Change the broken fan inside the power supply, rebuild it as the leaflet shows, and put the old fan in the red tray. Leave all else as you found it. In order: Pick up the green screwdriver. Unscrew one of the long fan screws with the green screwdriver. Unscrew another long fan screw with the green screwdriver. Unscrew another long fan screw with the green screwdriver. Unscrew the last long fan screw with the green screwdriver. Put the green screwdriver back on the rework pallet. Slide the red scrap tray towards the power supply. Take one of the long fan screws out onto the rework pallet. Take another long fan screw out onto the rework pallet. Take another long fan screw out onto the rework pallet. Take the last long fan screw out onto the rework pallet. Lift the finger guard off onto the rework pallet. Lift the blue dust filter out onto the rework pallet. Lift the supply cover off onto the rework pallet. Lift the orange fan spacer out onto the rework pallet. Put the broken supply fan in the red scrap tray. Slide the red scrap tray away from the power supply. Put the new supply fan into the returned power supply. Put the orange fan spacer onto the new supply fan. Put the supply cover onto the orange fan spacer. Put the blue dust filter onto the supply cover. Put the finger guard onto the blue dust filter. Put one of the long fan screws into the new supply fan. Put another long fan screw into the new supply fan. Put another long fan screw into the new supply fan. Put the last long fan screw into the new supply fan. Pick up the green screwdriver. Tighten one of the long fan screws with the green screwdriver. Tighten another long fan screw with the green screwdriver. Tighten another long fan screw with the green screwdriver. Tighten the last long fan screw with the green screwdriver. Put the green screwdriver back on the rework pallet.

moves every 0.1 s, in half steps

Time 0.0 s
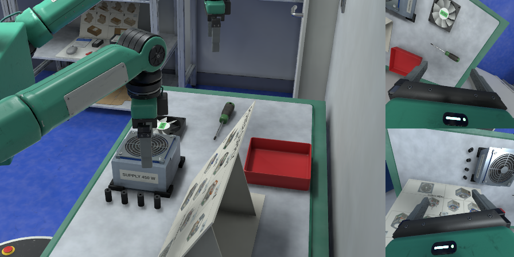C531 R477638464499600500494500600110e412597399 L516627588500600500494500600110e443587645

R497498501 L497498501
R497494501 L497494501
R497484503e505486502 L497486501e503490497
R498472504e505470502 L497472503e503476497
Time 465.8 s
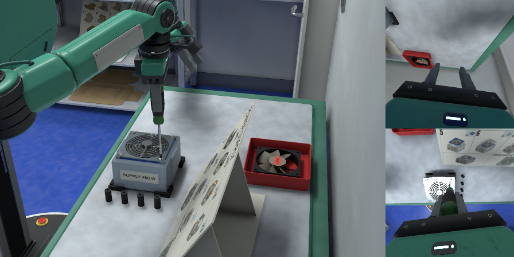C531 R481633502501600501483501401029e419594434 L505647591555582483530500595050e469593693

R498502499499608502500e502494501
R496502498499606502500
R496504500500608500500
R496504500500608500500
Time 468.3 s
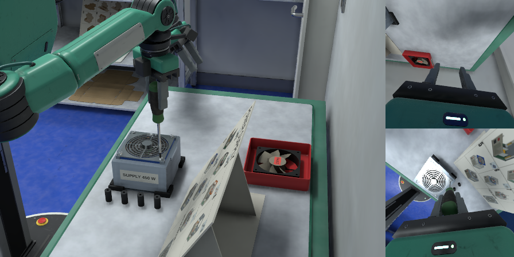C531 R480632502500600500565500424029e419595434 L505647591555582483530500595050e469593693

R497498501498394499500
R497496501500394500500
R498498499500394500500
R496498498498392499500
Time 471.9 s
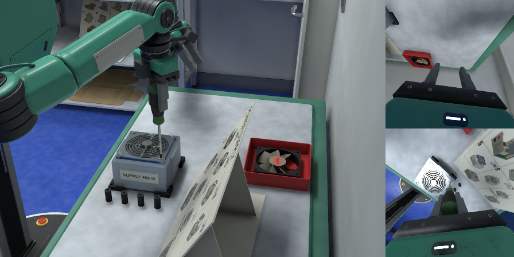C531 R481634502501600501563500422029e419595434 L505647591555582483530500595050e469593693

R496504498499566502500
R496504498499564502500
R496504498499550502500
R498504499499534502500
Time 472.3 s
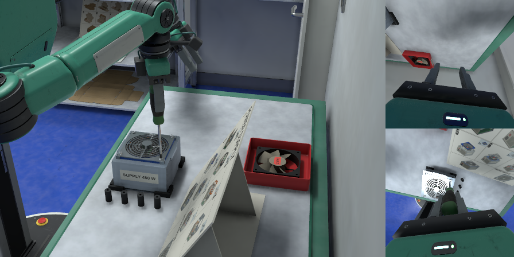C531 R481634502501600500518500402029e419595434 L505647591555582483530500595050e469593693

R498504499499526502500
R496504498499524502500
R498498499500498500500
hold
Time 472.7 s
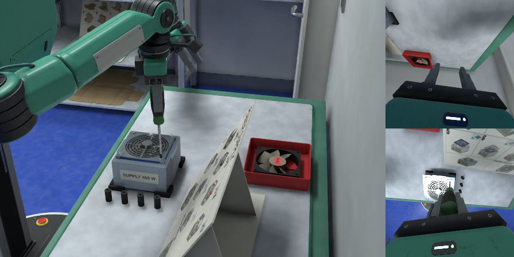C531 R481634502501600501508501400029e419595434 L505647591555582483530500595050e469593693

hold
hold
hold
R497500501498512499500
R499500502497524501500
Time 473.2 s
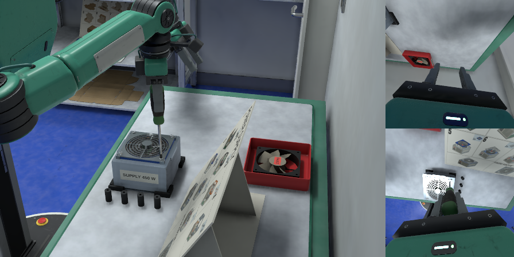C531 R481634502501600500506500400029e419595434 L505647591555582483530500595050e469593693

R499502502499528502500
R498502499500528500500
hold
R498502499500506500500
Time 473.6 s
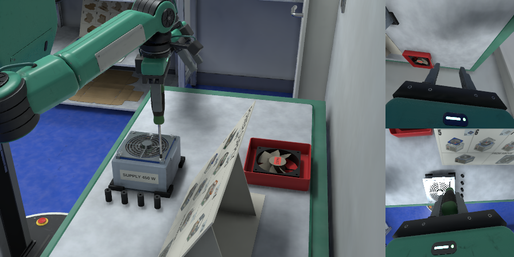C531 R481634502500600500490500400029e420595435 L505647591555582483530500595050e469593693

R498502499500504500500
hold
R498502499500502500500
R498502499500496500500
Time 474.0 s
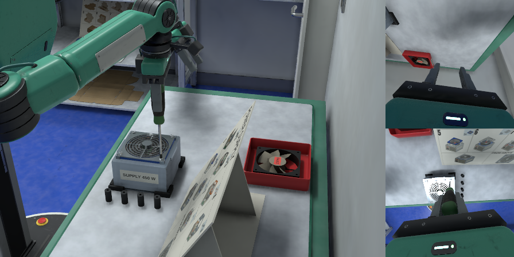C531 R481634502500600500490500401029e420595435 L505647591555582483530500595050e469593693

R497500501500492500500
R497490501500494500500
R497482501
R497484501
